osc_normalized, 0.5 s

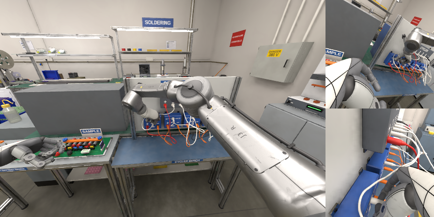R 752 17 946, 41 8 -91, -4 -99 -10, 0, tips 19 42 120, 19 63 123, 7 49 68, -11 47 60. L 440 339 1023, -11 -88 -47, -99 8 8, 11, tips 17 -31 122, 18 -70 123, 7 -47 80, -11 -43 71. Base. Camera 143 -4 1340, 90 -7 -44, -8 -100 0

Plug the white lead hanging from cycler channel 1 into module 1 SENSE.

[-0.043, 0.006, 0.002, 0.000, 0.000, 0.000, 0.69, -0.039, -0.285, 0.118, -0.050, 0.260, 0.137, 0.000, -0.009, 0.055, 0.000, -0.023, 0.066, 0.003, 0.000, -0.001, 0.000, 0.000, 0.000, 0.80, 0.000, 0.000, 0.000, 0.000, 0.000, 0.000, 0.000, 0.000, 0.000, 0.000, 0.000, 0.000, 0.000, 0.000, 0.000]
